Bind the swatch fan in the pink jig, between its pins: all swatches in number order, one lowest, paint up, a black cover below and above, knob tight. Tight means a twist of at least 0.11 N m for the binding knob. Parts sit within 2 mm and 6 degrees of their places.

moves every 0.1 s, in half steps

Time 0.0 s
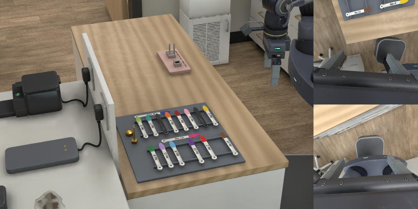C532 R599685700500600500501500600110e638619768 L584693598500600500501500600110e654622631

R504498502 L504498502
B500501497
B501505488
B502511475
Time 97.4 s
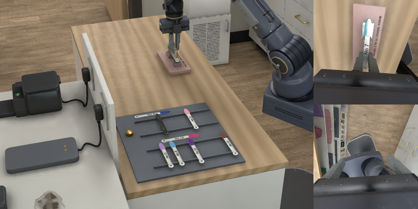C532 R635685748500600500586500552110e713626740 L514734730500600500596500527011e558640675

L501538498500500500510
L501522498500500500507
hold
hold
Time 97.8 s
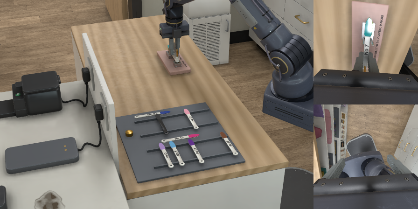C532 R635685748500600500586500552110e713626740 L514738730500600500596500527017e557642676

hold
hold
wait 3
L501474498
L501450494
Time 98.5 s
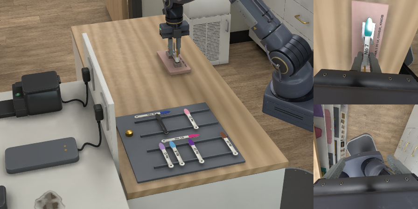C532 R635685748500600500586500552110e713626740 L514737730500600500596500527018e557641675

L503430477
L502428452
L501450420
L502482395
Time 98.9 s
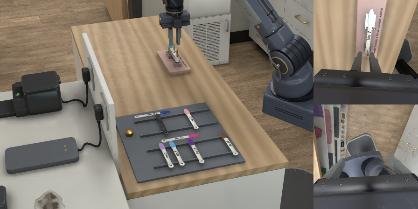C532 R635685748500600499586500552110e713626740 L514724721500600500596500527018e561634666

L502502382
L501506384
L501508384
L502508386
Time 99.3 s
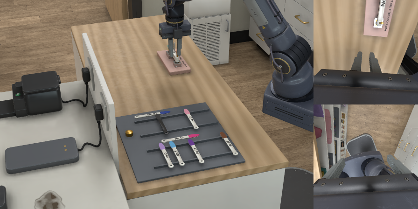C532 R635685748500600499586500552110e713626740 L514725697500600500596500527018e565629651

L501510384
L501510384
L502508382
L504508383
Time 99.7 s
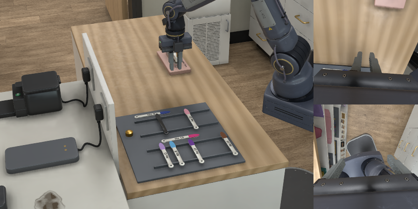C532 R635685748500600499586500552110e713626740 L514728674500600500596500527018e570626640

L503508385
L501510384
L502508386
L503510385
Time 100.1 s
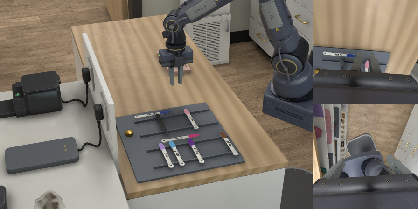C532 R635685748500600500586500552110e713626740 L514730650500600500596500527018e575625633

L502508386
L501508384
L500508386
L502510386
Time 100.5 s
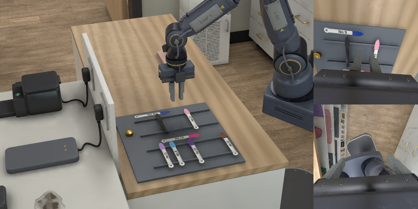C532 R635685748500600500586500552110e713626740 L514731629500600500596500527018e576625629

L503510385
L502508382
L500508386
L502508386
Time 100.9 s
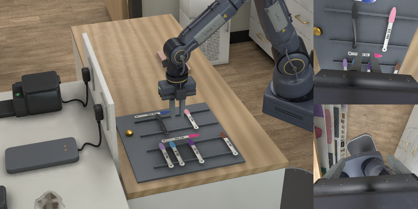C532 R635685748500600500586500552110e713626740 L514734605500600500596500527018e572628626

L502510386
L503510385
L501514388
L503518398
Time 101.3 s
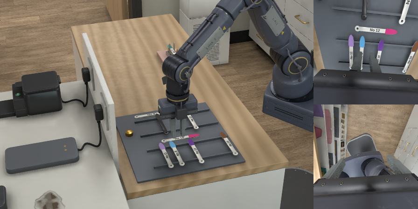C532 R635685748500600500586500552110e713626740 L513736582500600500596500527018e565635620

L503528434
L501532467
L500524491499500502500
hold
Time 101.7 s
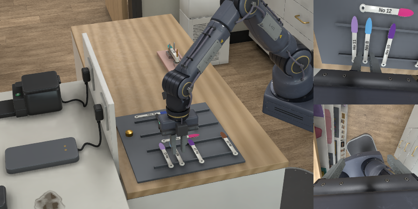C532 R635685748500600500586500552110e713626740 L513742570500600500596500527018e560640615

hold
L502498501
hold
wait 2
L503498504
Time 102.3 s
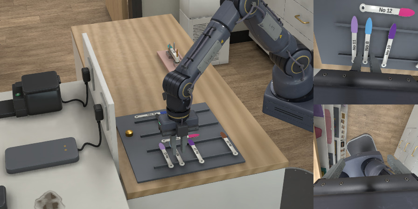C532 R635685748500600500586500552110e713626740 L513743570500600500596500527018e560640615

hold
hold
hold
L502508501
L502520501
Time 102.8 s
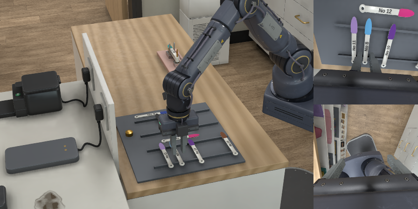C532 R635685748500600500586500552110e713626740 L513743570500600500596500527018e560640615

L502526501
L502522501502502501500
hold
L502502501500500500500
